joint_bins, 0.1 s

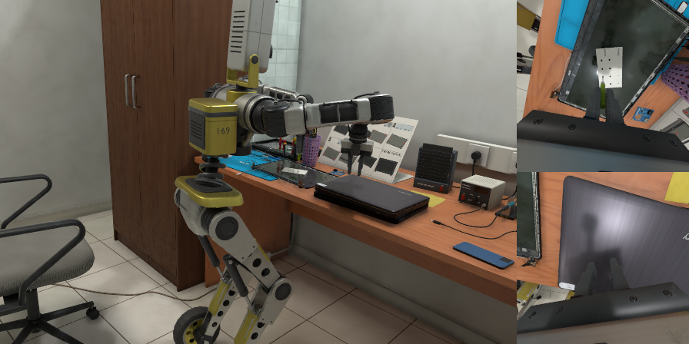R joints 103 36 -111 100 -83 72 23, 459 -143 856, 4 4 -100, 62 -79 0, 26. L joints 97 42 -101 108 -87 84 0, 421 164 872, -1 2 -100, 90 43 0, 10. Torso joints 337. Base. Camera -671 -1324 1320, 49 82 -29, 86 -50 4

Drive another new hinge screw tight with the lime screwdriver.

128 128 128 128 128 128 128 61 130 128 129 128 130 130 128 0 128 128 128 128
